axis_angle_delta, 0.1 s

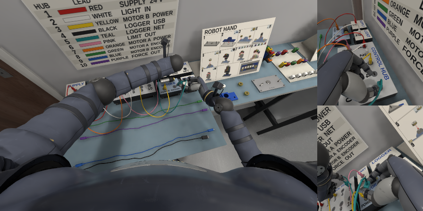R 505 -118 142, 30 90 -32, 94 -33 -6, 5, tips 14 33 124, 16 61 126, 7 44 65, -10 42 58, -22 41 53. L 607 64 114, 56 15 -82, 26 -97 1, 13, tips 15 -27 124, 15 -67 125, 6 -43 74, -10 -40 66, -21 -39 60. Base. Head 0 63. Camera 113 -1 666, 45 0 -89, 0 -100 0

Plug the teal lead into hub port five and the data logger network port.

right position: 1.6 -0.7 0.0; rotation: -0.41 0.41 -0.82 7.4; gripper: 0.0; thumb: 0.2 0.8 -0.2; index: 0.1 -0.8 -0.2; middle: 0.0 0.0 0.0; ring: 0.0 0.1 0.0; little: 0.1 0.1 -0.1
left position: -1.1 0.5 1.9; rotation: 0.12 0.18 -0.98 8.2; gripper: 1.3; thumb: 0.0 0.0 0.0; index: 0.0 0.0 0.0; middle: 0.0 0.0 0.0; ring: 0.0 0.0 -0.1; little: 0.0 0.0 -0.1
base: 0.0 0.0 0.0
